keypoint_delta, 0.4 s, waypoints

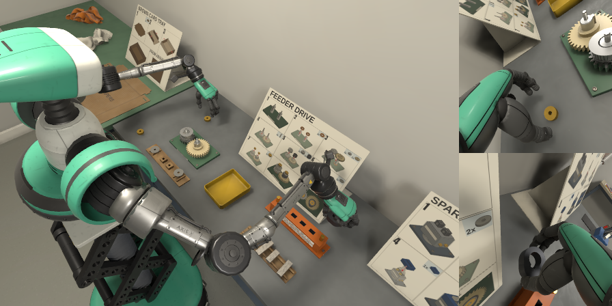R 335 846 480, 1 100 -1, 89 -2 -46, 47, tips 15 12 125, 24 73 125, 5 73 125, -10 41 57, -22 41 52. L -104 871 1035, 1 100 -1, -76 1 65, 69, tips 15 -5 124, 24 -88 126, 6 -88 126, -10 -40 66, -22 -39 59. Base. Camera 938, 0 75 67, 100 0 0

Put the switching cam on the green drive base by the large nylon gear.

R422495585506500484490502521t503537491i498481495m501483495r499500499l500500500 L501517502504499499498499506t500499500i500501500m500501500r500500500l500500500 B500500500
